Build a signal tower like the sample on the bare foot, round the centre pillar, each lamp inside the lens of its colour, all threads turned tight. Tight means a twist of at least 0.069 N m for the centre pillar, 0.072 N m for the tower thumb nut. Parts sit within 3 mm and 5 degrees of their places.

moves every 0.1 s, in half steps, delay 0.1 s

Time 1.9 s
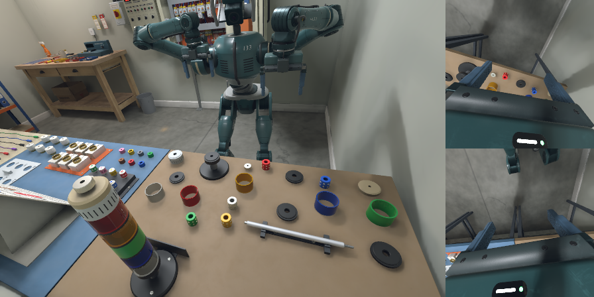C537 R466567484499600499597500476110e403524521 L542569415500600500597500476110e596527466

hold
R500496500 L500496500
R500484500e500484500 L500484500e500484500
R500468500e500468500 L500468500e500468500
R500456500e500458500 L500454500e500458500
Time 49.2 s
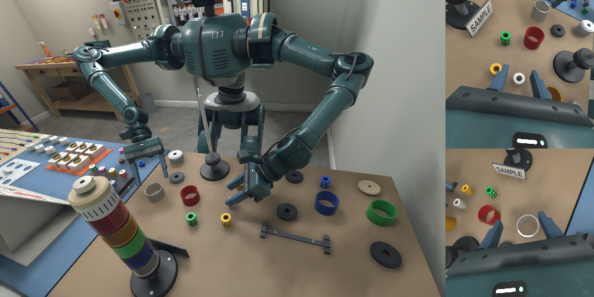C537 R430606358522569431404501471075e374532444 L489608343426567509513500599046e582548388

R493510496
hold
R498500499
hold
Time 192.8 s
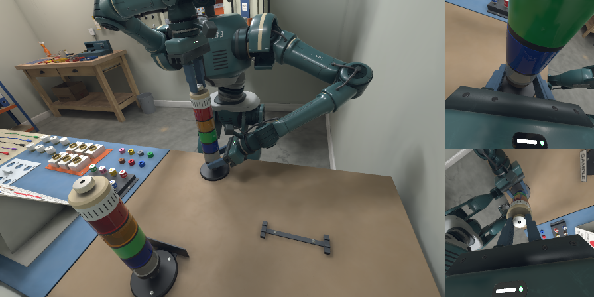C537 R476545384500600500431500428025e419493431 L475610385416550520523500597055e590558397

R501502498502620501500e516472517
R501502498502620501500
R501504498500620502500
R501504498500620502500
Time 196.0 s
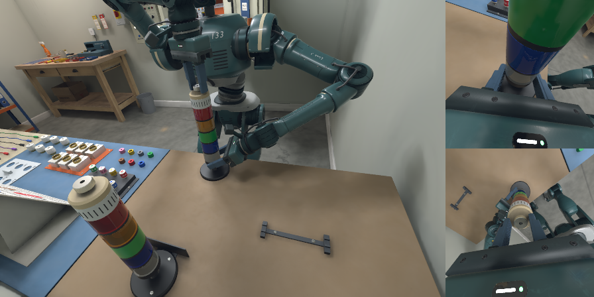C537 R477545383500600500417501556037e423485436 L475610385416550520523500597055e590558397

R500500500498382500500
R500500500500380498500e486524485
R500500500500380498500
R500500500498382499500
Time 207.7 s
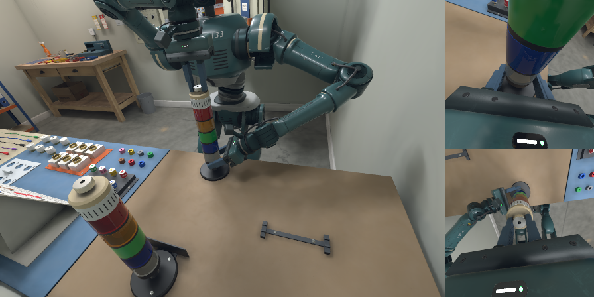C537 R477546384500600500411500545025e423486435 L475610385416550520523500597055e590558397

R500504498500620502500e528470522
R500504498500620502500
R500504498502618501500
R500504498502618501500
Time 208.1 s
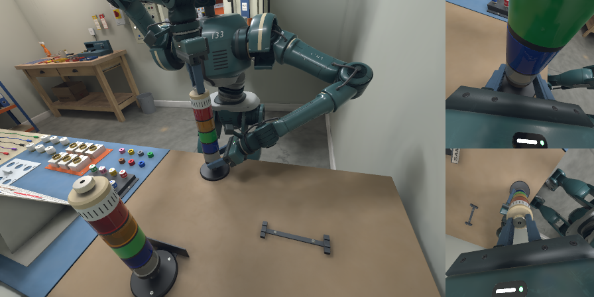C537 R477546384500600500478501597025e428480439 L475610385416550520523500597055e590558397

R500504498503618503500
R500504498503610503500
R500504498500570502500
R500504498500526500500
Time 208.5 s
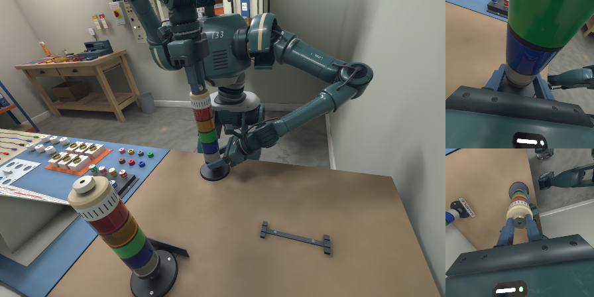C537 R477546383500600500555500584025e434477443 L475610385416550520523500597055e590558397

R500504498500504500500
hold
R500504500500498500512
hold
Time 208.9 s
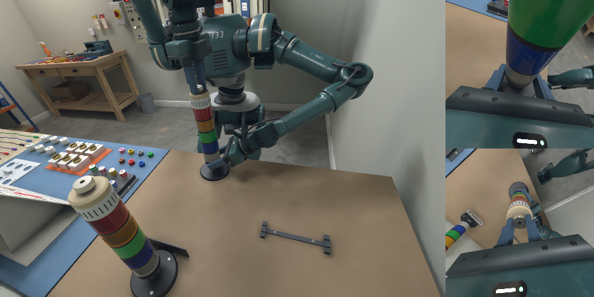C537 R476546383500600500559500580025e434477443 L475610385416550520523500597055e590558397

hold
hold
R500502500500492500500
R500502500500452500500
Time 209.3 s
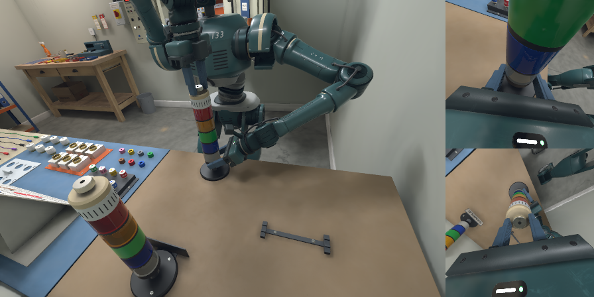C537 R477546383500600500559500581037e434477443 L475610385416550520523500597055e590558397

R500502500500406500500
R500500500500384498500
R500500500500380498500e471520480
R500500500498382499500
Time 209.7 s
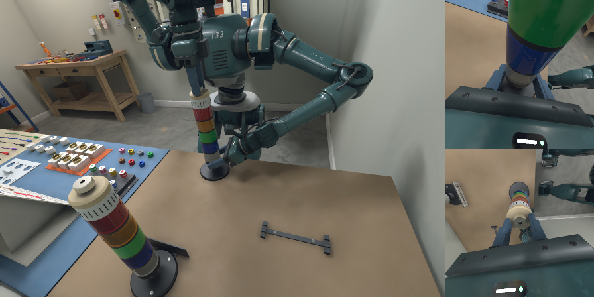C537 R477546383500600500507500600037e429480440 L475610385416550520523500597055e590558397

R500500500498382499500
R500500500500382498500
R500500500500382498500
R500500500498382499500
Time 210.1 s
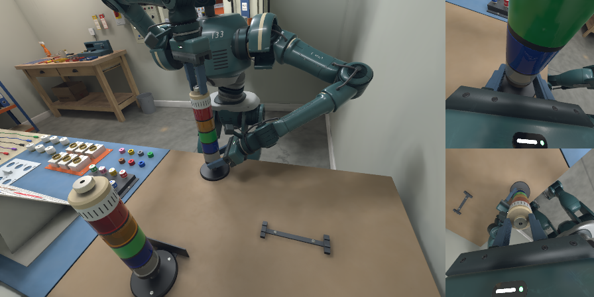C537 R477546383500600500421500561037e423487435 L475610385416550520523500597055e590558397

R500500500498382499500
R500500500498382499500e488524486
R500498500498382499500
R498498500498382500500
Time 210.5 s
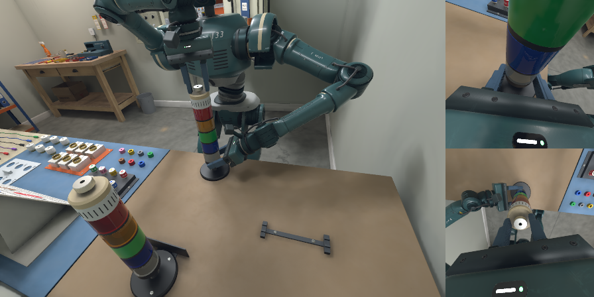C537 R477546383500600500402500479037e419492431 L475610385416550520523500597055e590558397

R498500500500382500500
R500500500500382498500
R500500500500382498500e493520489
R500500500498382499500
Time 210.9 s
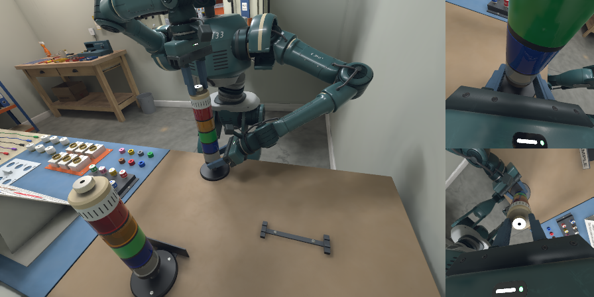C537 R476546383500600500443500418037e418497429 L475610385416550520523500597055e590558397

R502500500498380499500
R500500500498380499500
R500500500498382499500
R500500500498382500500
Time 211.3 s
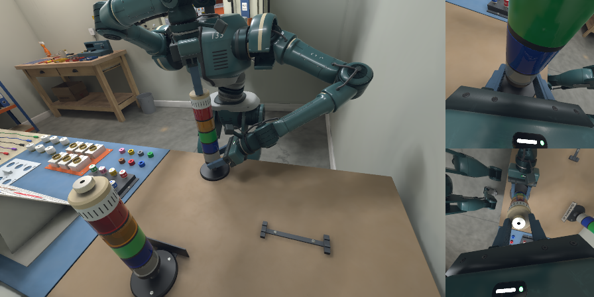C537 R477546383500600500537499407037e416503426 L475610385416550520523500597055e590558397

R500500500500382500500
R500500500500382500500e501514494
R498500500498382499500
R500500500498380499500
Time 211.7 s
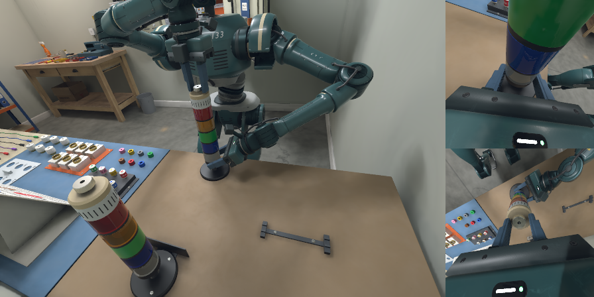C537 R477546383500600500595500468037e416506424 L475610385416550520523500597055e590558397

R500502500500382498500
R500502500500382500500
R500500500498390499485
R500500500498430499500
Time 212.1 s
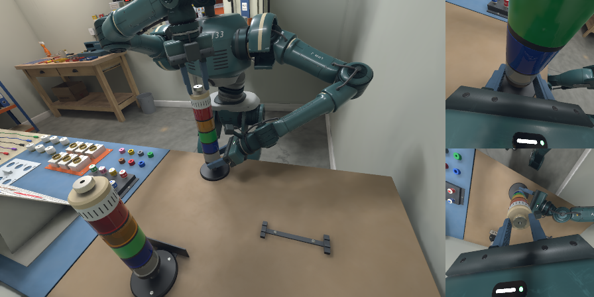C537 R477546383500600500590500543037e416510423 L475610385416550520523500597055e590558397

R500500500500474500500
hold
R498500499500508502500
R498500499500548502500
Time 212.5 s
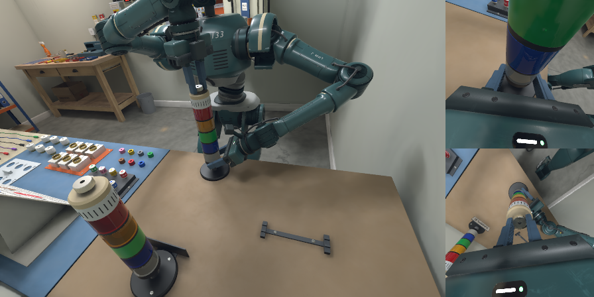C537 R477546383500600500573500568026e416511423 L475610385416550520523500597055e590558397

R498500499500592502495
R498500499500616502500e498478509
R500500500500620502500
R500500500500620502500
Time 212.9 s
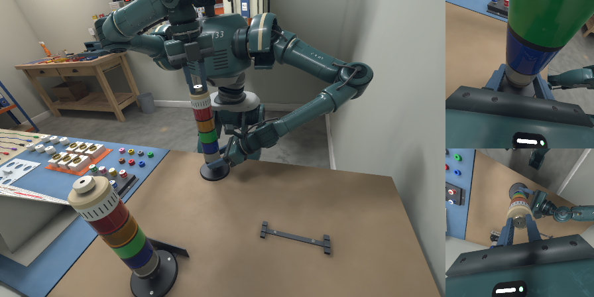C537 R477546383500600500598500521025e416509424 L475610385416550520523500597055e590558397

R500500500502620500500
R500500500502620500500
R500500500502618501500
R502500500502618501500
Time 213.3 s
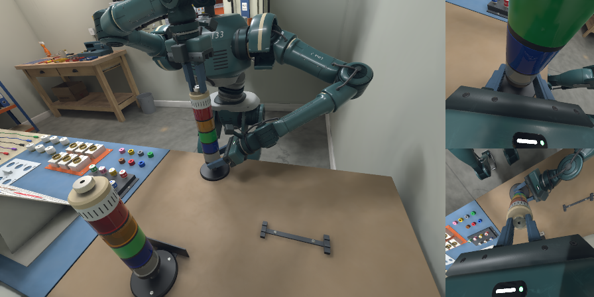C537 R476546383500600500571500429025e416504426 L475610385416550520523500597055e590558397

R502500500500618502500e505474511
R502500500500618502500
R502502500502618500500
R502502500502618500500
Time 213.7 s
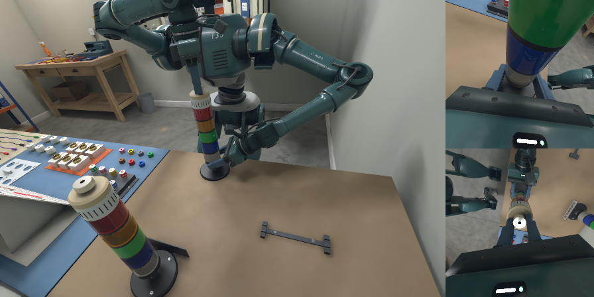C537 R476546383500600500503500400025e417500427 L475610385416550520523500597055e590558397

R501502498502618501500
R501502498502618501500e512470516
R501502498500620502500
R502502500500618502500
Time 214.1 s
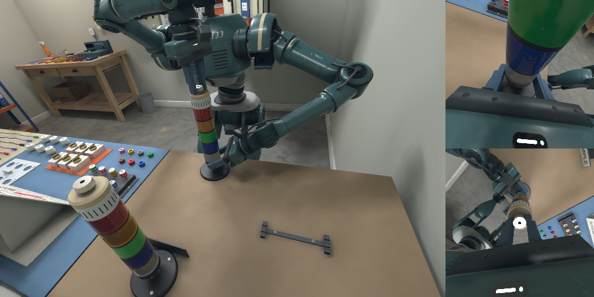C537 R476546383500600500419500442025e419493431 L475610385416550520523500597055e590558397

R501502498500618502500
R501502498500618502500
R500502498500618502500
R500502498500618502500
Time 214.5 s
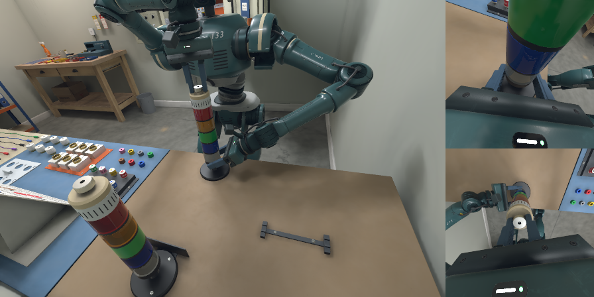C537 R477546383500600500403500525025e421488434 L475610385416550520523500597055e590558397

R500502498500620502500
R501502498502618501500e526470521
R500504498502618501500
R500504498500618502500
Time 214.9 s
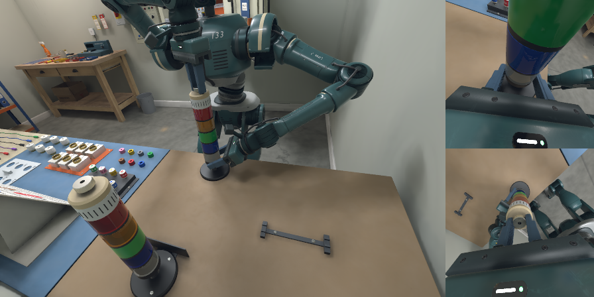C537 R477546383500600500457500590025e426482438 L475610385416550520523500597055e590558397

R500504500500618502500
R500504498502618501500
R500504498502612501500
R500504498502570501500
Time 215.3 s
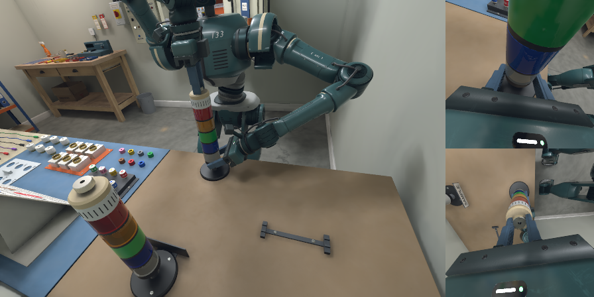C537 R477546383500600500541500591025e433477442 L475610385416550520523500597055e590558397

R500504500502526500500
hold
hold
R500504500500500500512
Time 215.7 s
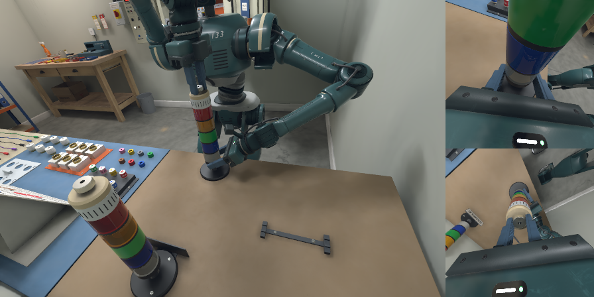C537 R476546383500600500559500581025e434477443 L475610385416550520523500597055e590558397

hold
hold
hold
R500504498502490500500
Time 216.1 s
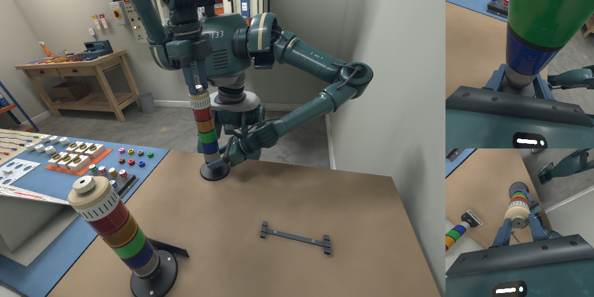C537 R477546384500600499560501580037e434476443 L475610385416550520523500597055e590558397

R500504498500450500500
R500504498500408498500
R500504500500386498500
R500502500500382498500
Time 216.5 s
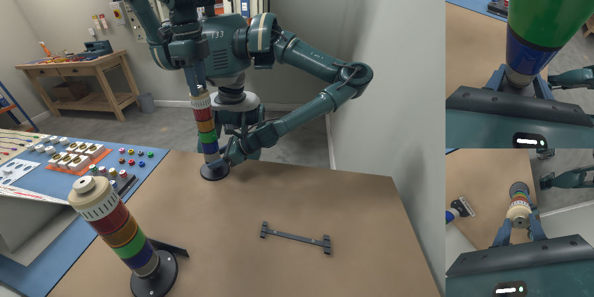C537 R476546383500600500520500598037e429480440 L475610385416550520523501597055e590558397

R502502500500382498500
R502502500500382498500e477524483
R500502502500384498500
R500502502500382498500
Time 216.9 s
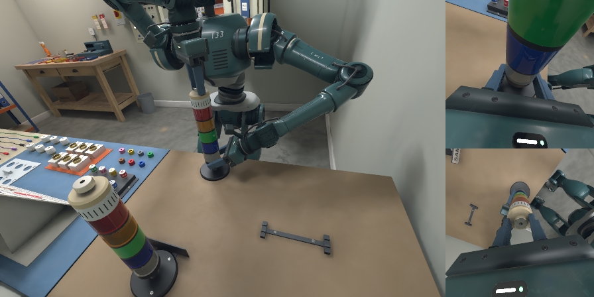C537 R476546383500600500438500579037e424485436 L476610385416550520523501597055e590558397

R500502500498382499500
R499502496498384499500
R500502498498384499500
R500502498500384498500
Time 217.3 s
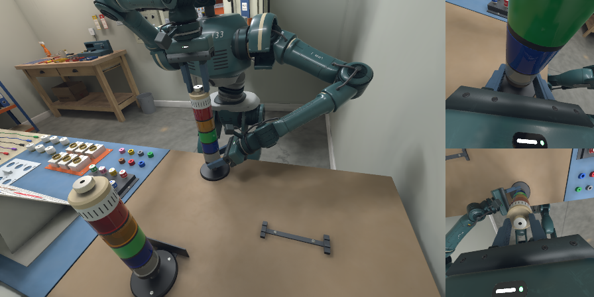C537 R477546383500600500400500505037e420491432 L476610385416550520523501597055e590558397

R500500500500384498500e489522488
R500500500498384499500
R500502500498384499500
R500500500500392498485
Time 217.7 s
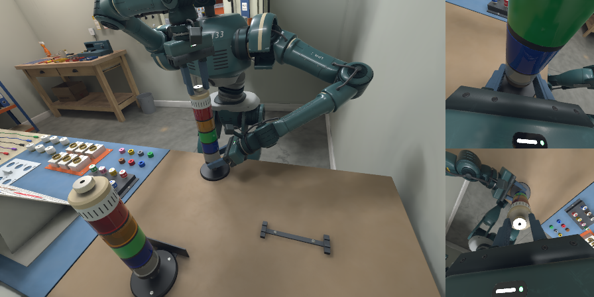C537 R477546383500600500431500427037e418496429 L476610385416550520523501597055e590558397

R500500500500430498500
hold
hold
R498500499500508500500
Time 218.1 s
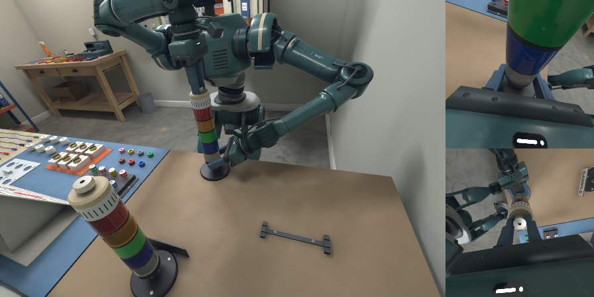C537 R477546384500600500466500406025e417498428 L476610385416550520523501597055e590558397

R498500499500548502495
R500502498500590502500
R500502498500612502500e512472514
R500502498502616501500
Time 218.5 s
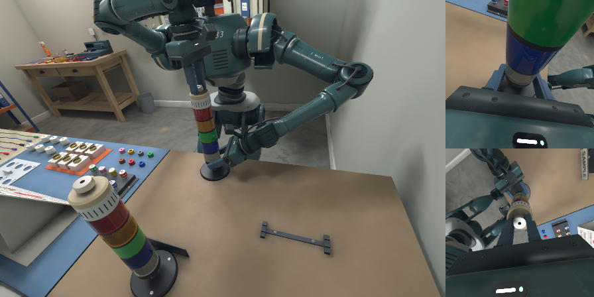C537 R477546383500600500438500422025e417497429 L476610385416550520523501597055e590558397

R500502498502616501500
R500502498500616502500
R500502498500616502500
R500502500500618502500
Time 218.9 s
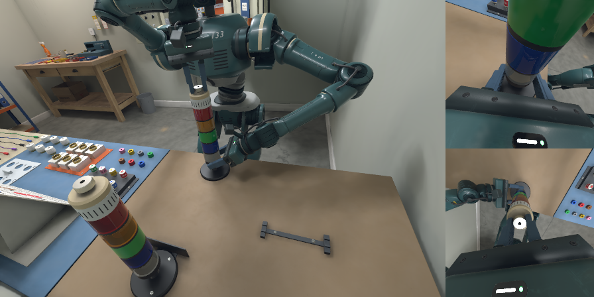C537 R477546383500600500400500505025e420490433 L476610385416550520524501597055e590558397

R500502498500618502500e521470520
R500502498502616501500
R501502498502616500500
R502504500500616500500
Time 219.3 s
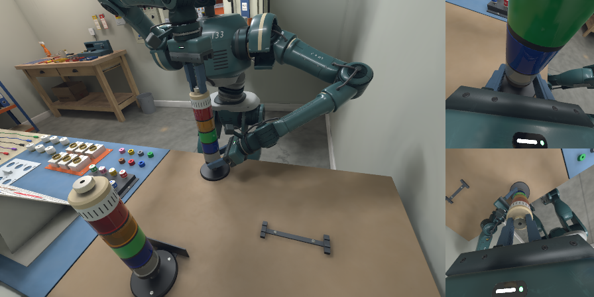C537 R476546383500600500438500579026e424484436 L476610385416550520524500597055e590558397

R502504500500616502500
R502504500502616501500
R502504500502618501500e536476522
R500504498502608501500
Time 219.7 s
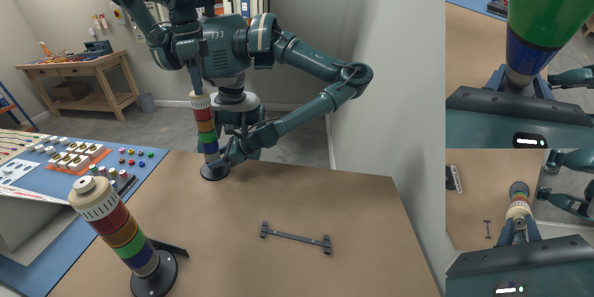C537 R477546383500600500519500598025e431479441 L476610385416550520524500597055e590558397

R500504498502570500500
hold
hold
hold
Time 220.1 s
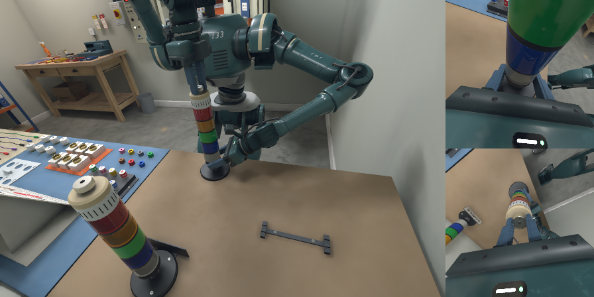C537 R477546383500600500557500582025e433477442 L476610385416550520524500597055e590558397

R498506500500500500525 L498500500500500500525
hold
hold
hold
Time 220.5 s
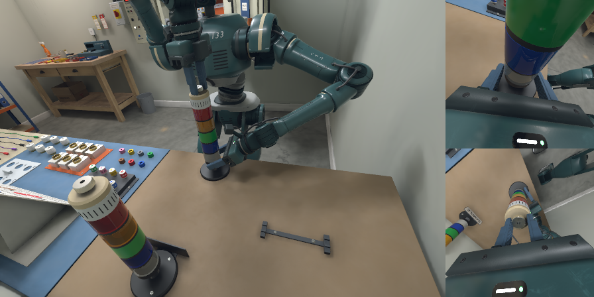C537 R477546383500600499557500582039e433477443 L475610386416550520524501597073e590558397

hold
hold
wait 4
R500500498 L504498499
R500492498 L512494497
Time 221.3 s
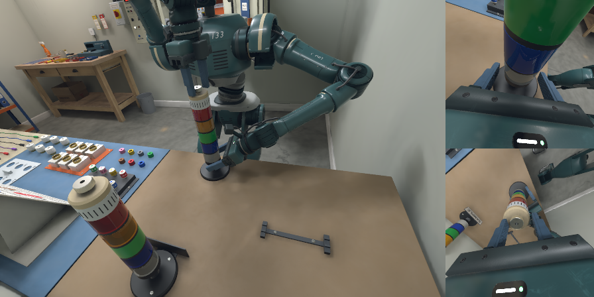C537 R477546383500600499557501582050e433477443 L475610386416550520524501597080e590558397

R497476503502498500530 L523488494
R492458510 L539478491
R480458527 L551468488
R462472548 L558462486
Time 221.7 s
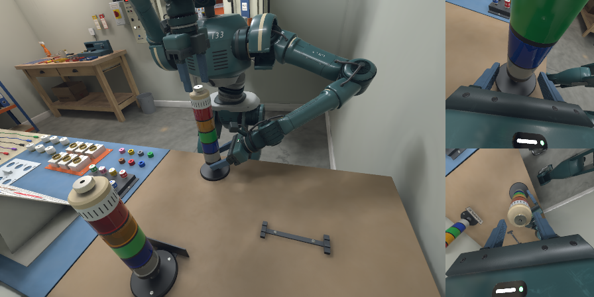C537 R475540385500600500557500582068e431474446 L482606384416550520523501597080e595554401

R448486564 L562454485
R439492572 L564446485
R443496571500500502500 L560446486
R451498561 L551452488
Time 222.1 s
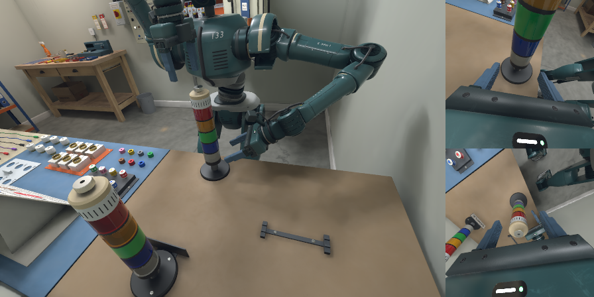C537 R464537398501600500557500582080e418468459 L495596381416550520523501597080e603545409

R464498546 L537464491
R476498528500500500500 L523476494
R487498515 L514488497
R493500506
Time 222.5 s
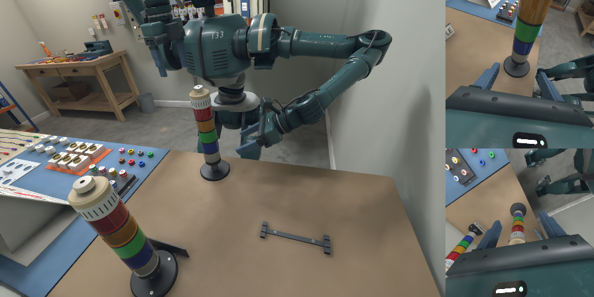C537 R458537407500600500557500582080e413466465 L502589379416550520524501597080e606541412

hold
hold
hold
L500500500
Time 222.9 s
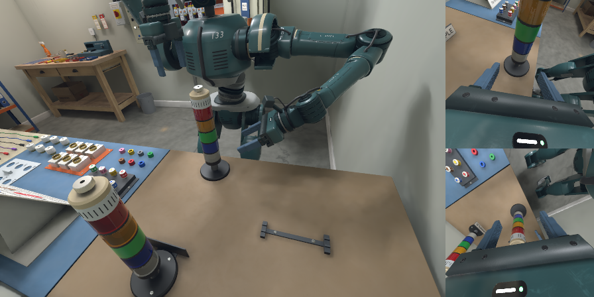C537 R457537408500600500557500582080e412466466 L503589379416550520524501597080e606541413

hold
hold
hold
hold
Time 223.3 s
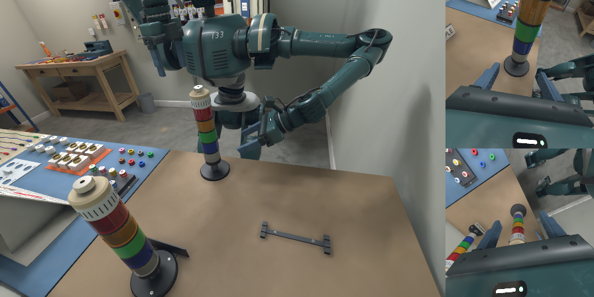C537 R457537408500600500557500582080e413466466 L503589379416550520524500597080e606541413

hold
hold
hold
hold
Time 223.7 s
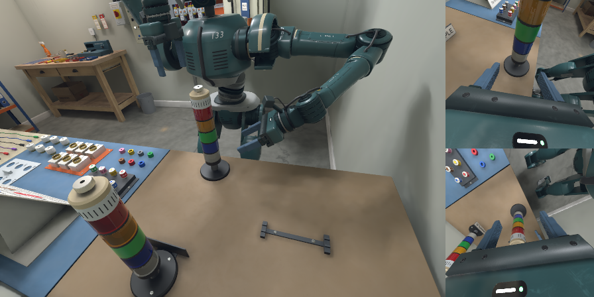C537 R457537408500600500557500582080e413466466 L503589379416550520524500597080e606541413

done
